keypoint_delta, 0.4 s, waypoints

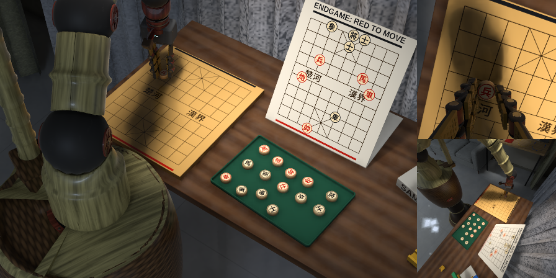R -174 1377 1499, 0 100 0, 96 0 -29, 27. Base. Camera 1449, -2 75 67, 100 3 0

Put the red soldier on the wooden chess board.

R505520500525501493473501509 B500500500
